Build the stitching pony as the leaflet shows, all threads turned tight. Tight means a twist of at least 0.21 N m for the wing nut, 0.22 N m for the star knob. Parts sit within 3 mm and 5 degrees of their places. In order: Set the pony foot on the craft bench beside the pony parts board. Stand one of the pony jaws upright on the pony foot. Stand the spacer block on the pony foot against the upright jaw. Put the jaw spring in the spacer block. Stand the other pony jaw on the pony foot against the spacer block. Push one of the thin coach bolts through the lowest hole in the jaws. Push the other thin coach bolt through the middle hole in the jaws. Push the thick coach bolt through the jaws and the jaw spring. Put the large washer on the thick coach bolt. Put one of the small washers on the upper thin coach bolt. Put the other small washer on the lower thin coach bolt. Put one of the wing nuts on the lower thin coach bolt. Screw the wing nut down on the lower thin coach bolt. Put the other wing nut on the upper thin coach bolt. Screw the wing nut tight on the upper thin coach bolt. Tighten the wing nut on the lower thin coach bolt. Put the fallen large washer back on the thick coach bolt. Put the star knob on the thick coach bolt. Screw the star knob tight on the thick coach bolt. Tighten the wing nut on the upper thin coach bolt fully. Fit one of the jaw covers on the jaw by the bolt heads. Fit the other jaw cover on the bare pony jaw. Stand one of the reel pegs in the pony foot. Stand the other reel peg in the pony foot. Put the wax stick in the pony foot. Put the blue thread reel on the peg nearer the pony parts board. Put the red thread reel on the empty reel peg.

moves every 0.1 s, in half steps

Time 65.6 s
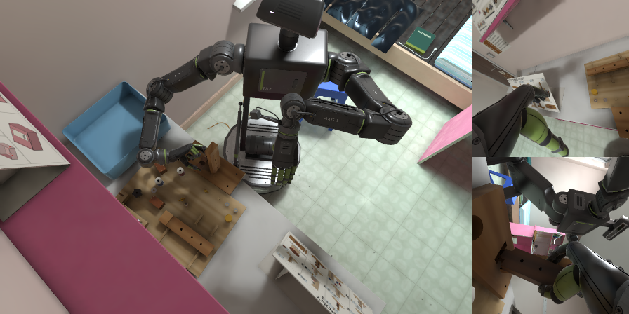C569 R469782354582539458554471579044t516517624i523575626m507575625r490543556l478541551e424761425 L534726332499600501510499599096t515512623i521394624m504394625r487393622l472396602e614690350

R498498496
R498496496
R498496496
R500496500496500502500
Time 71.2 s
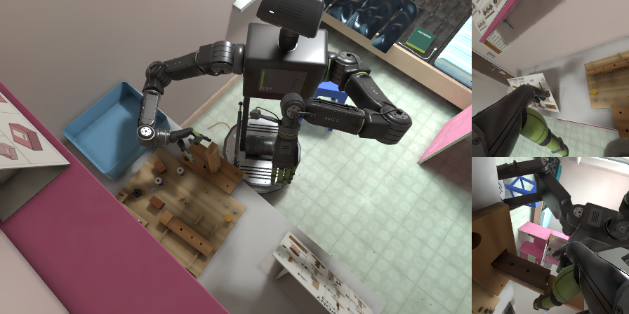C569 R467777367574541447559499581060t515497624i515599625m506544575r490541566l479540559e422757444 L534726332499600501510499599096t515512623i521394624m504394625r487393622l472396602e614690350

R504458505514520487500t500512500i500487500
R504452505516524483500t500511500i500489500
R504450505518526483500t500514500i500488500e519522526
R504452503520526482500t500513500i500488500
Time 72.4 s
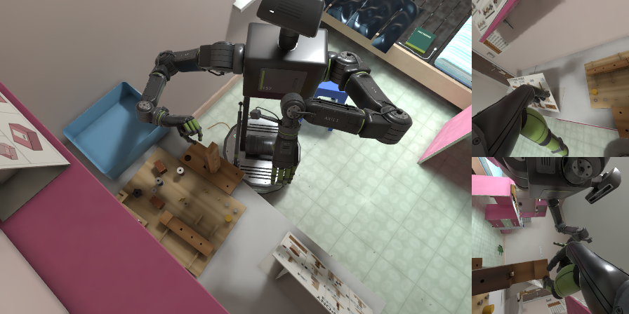C569 R466753366555544429580446528002t516534622i517558623m506543573r490540565l478539558e430761461 L534726332499600501510499599096t515512623i521394624m504394625r487393622l472396602e614690350

R498482496521524483500t499492503i498509503m500500501r500500501l500500501
R496484495521524483500m500500501r500500501
R495486494520524482500l500500501
R495488494520524482500
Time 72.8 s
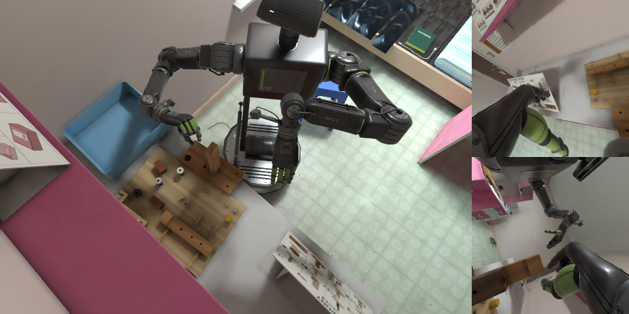C569 R464750364548549427575434504013t515527625i515566626m506544574r490540566l478539559e432761466 L534726332499600501510499599096t515512623i521394624m504394625r487393622l472396602e614690350

R495492494522524481500i500501500
R495494494522524481500e513504518
R494494492523522483500e510502517
R494494492520522482500e504490518
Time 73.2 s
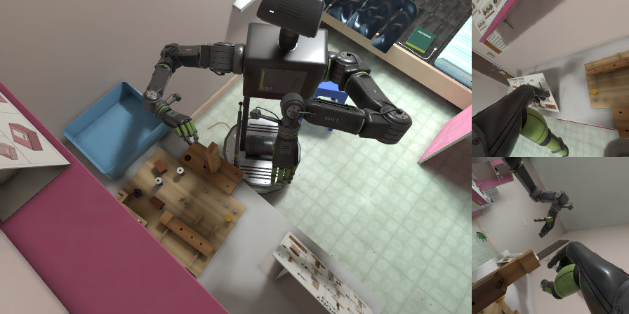C569 R462750362542555428563425480014t515526625i515567626m506544575r490540566l478539560e434761470 L534726333499600501510499599096t515512623i521394624m504394625r487393622l472396602e614690350

R491496491520522482500e501482521
R491500491522522481500e503488516
R493502490522524481500e503492512
R492502488522524481500e500486513
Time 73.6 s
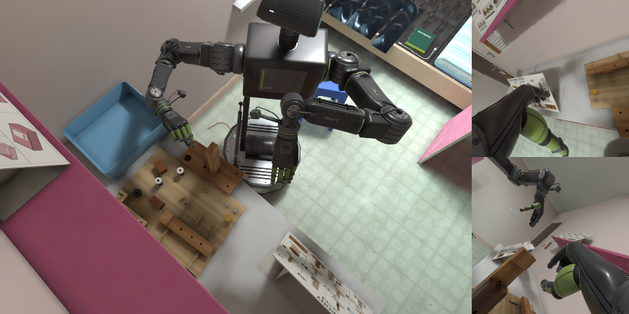C569 R460750360538561430547422458014t515526625i515567626m506544575r490540566l478539560e435758474 L534726332499600501510499599096t515512623i521394624m504394625r487393622l472396602e614690350

R492502488522522481500e494480512
R491504486520522482500e493480508
R490508485520522482500e490480507
R491508486521522479500e487472502
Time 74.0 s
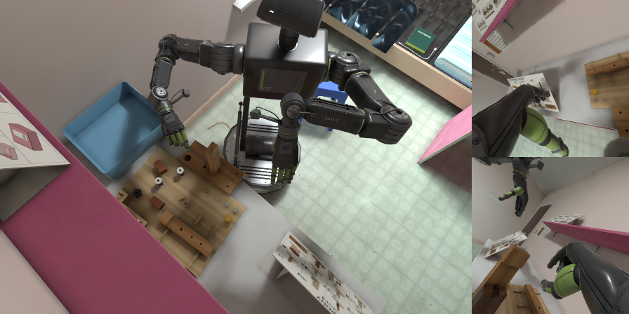C569 R457752357536566434527425439014t515526625i515567626m506544575r490540566l478539560e433753475 L534726333499600501510499599096t515512623i521394624m504394625r487393622l472396602e614690350

R490508485521524479500e482460504
R490508485521524479500e477450498
R491510482521522479500e470440492
R493514481519522480500e468434489
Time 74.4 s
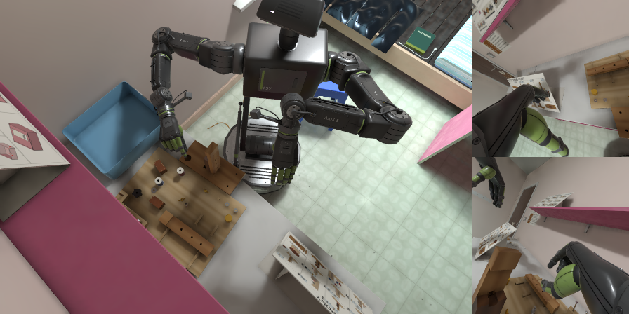C569 R455755354537571439504434425014t515526625i515567626m506544575r490540566l478539560e428743475 L534726333499600501510500599096t515512623i521394624m504394625r487393622l472396602e614690350

R495514480517520481500e475458481
R497512484516518482500e490498483
R494514483516520483500e503544483
R492520479518524483500e510568475
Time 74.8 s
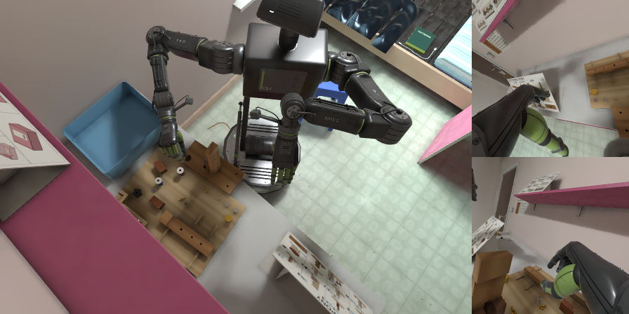C569 R454759350538573443484445418014t515526625i515567626m506544575r490540566l478539560e425741471 L534726332499600501510499599096t515512623i521394624m504394625r487393622l472396602e614690350

R492524473517526481500e510568469
R493528470518524478500e505554460
R494534468518524478500e504546456
R494538465517526481500e502542453
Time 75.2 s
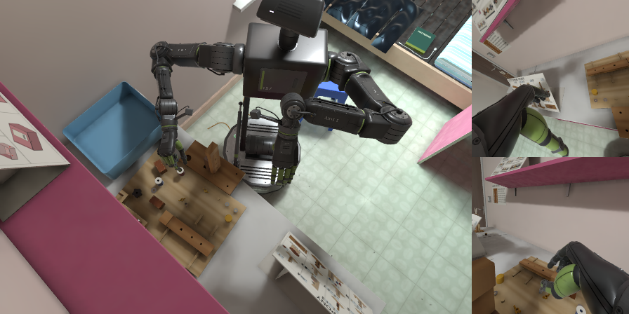C569 R452765344540575447462460416014t515526625i515567626m506544575r490540566l478539560e426754463 L534726332499600501510499599096t515512623i521394624m504394625r487393622l472396602e614690350

R496544460517526481500e503542445
R497550457517526481500
R498558454517526481500
R498568450517526481500
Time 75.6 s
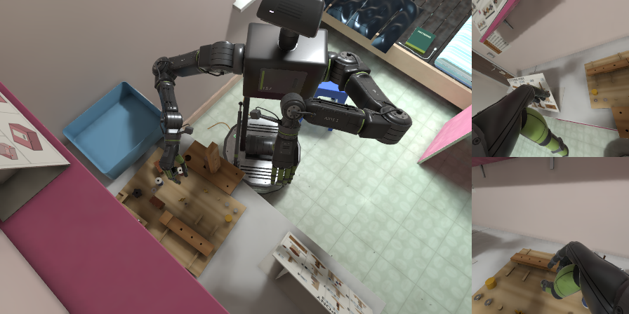C569 R451777334541576449441479422014t515526625i515567626m506544575r490540566l478539560e427763451 L534726332499600501510500599096t515512623i521394624m504394625r487393622l472396602e614690350

R500574445518526482500
R502580444516526483500
R504574447514522487500
R504560458511518490500
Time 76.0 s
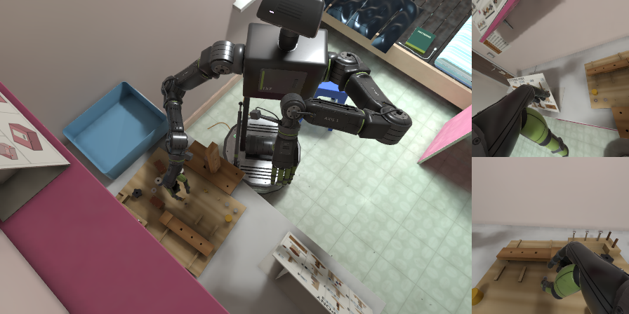C569 R450794322541577451426496432014t515526625i515567626m506544575r490540566l478539560e436776436 L534726332499600501510499599096t515512623i521394624m504394625r487393622l472396602e614690350

R502540472508512494500
R502516490
hold
R502498504
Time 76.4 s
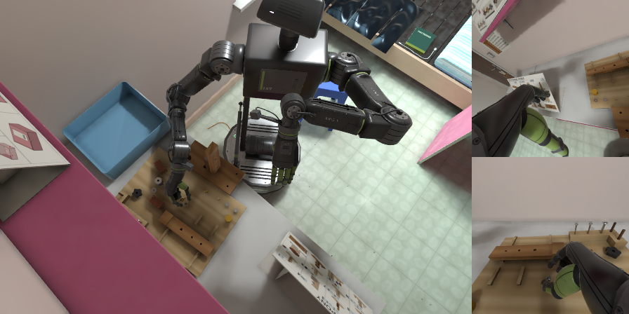C569 R451800318541577451423501436014t515526625i515567626m506544575r490540566l478539560e439779432 L534726332499600501510499599096t515512623i521394624m504394625r487393622l472396602e614690350

hold
hold
R501512502
R501526502
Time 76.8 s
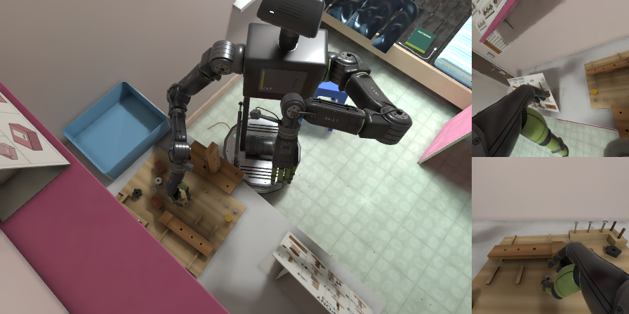C569 R450802318540578452423501436014t515526625i515567626m506544575r490540566l478539560e440780432 L534726332499600501510499599096t515512623i521394624m504394625r487393622l472396602e614690350

R503528501
R503524501499502498500
R503520501
R501516502
